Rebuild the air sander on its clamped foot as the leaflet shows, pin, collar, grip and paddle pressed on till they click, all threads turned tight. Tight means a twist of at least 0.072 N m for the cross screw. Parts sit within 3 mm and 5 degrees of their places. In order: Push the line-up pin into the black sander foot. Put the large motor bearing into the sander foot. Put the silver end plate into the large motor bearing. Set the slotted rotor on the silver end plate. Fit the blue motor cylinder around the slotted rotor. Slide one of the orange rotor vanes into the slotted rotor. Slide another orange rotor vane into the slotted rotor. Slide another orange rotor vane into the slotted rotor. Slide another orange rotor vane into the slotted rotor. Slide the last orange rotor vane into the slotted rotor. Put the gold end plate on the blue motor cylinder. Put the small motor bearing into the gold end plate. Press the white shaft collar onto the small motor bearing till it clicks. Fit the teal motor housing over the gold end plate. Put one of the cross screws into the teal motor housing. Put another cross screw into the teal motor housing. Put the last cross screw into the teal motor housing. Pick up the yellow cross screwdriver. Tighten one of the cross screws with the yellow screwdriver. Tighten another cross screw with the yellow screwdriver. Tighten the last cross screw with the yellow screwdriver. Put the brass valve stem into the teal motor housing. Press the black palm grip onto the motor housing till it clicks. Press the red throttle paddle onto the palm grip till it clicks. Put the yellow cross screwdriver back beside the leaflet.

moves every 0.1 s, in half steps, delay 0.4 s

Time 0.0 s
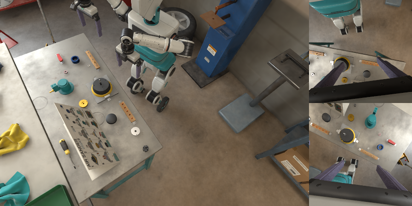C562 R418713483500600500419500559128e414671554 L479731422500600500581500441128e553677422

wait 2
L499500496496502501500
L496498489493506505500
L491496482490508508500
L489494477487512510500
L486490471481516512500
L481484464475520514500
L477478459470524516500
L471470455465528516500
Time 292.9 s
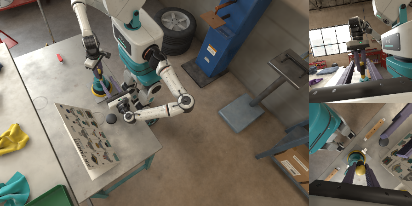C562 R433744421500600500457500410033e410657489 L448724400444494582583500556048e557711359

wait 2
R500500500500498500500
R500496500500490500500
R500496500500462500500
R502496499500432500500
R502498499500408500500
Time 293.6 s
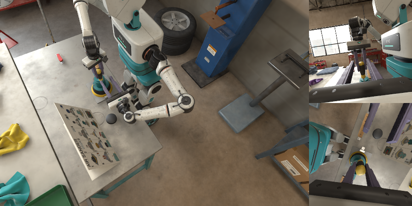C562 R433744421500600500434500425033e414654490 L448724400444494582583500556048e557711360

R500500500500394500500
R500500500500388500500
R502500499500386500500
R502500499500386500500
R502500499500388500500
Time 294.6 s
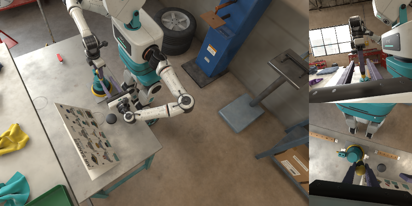C562 R434744421500600500574500433033e401667487 L448724400444494582583500556048e557711360

R501500502502386499500e487526494
R500500500500386500500
R500500500500386500500
R499500503502386499500
R499500503500388500500
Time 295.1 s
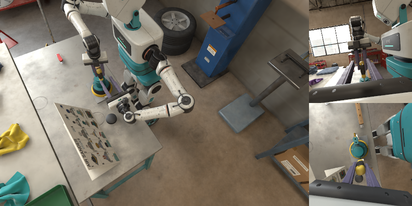C562 R434744421499600500594500534033e396676485 L448724400444494582583500556048e557711360

R498500501500388500500
R498500501500386500500e496518495
R500500500500386500500
R500500500500388500500
R500500500501400502500
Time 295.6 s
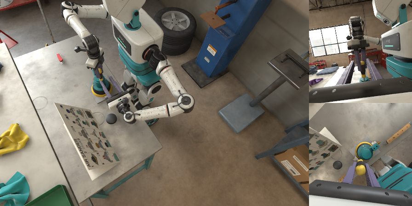C562 R434744421500600500514500599033e393684484 L448724400444494582583500556048e557711360

R497500499501420502500
R500500500500454500500
hold
R500500500500498500500
hold
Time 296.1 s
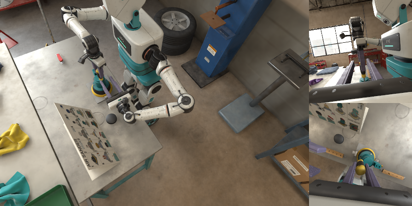C562 R433744421500600500421500562033e391689482 L448724400444494582583500556048e557711360

hold
R500504500
R500506500500506500500
R501504502500532500500
R501504502500560500500
R500504500502584499500
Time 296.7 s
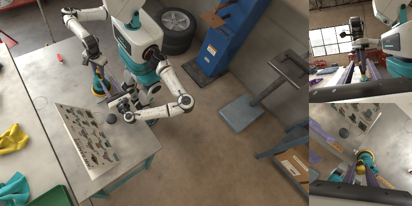C562 R433744421500600500410500544033e391690482 L448724400444494582583500556048e557711360

R500502500502600499500e505476507
R503502501500604500500
R503502501500604500500
R500502500500604500500
R500502500502606499500
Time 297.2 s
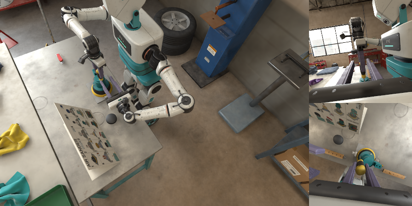C562 R433744421500600500436500577033e391689482 L448724400444494582583500556048e557711360

R500502500500606500500
R502504499500604500500
R500504500500604500500
R500504500500604500500e511472506
R499504498500604500500
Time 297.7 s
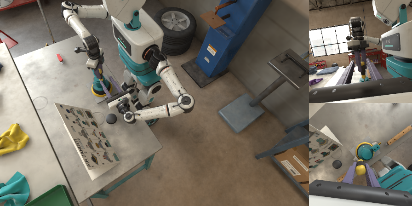C562 R434744421500600500530500595033e393683484 L448724400444494582583500556048e557711360

R499504498500606500500
R499504498500606500500
R500504500500604500500e517470506
R500504500500604500500
R500504500500604500500
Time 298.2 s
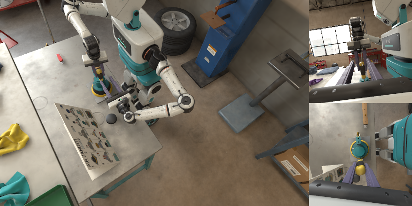C562 R434744421500600500596500526033e396676486 L448724400444494582583500556048e557711360

R500504500500604500500
R500504500500604500500
R500504500500604500500e529466503
R500504500500604500500
R500504500500604500500
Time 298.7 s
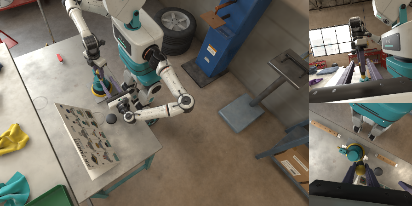C562 R433744421500600500574500433033e400668488 L448724400444494582583500556048e557711360

R500504500500602500500
R500504500500592500500
R500504500500574500500
R500504500501542502500
R502504499501514502500
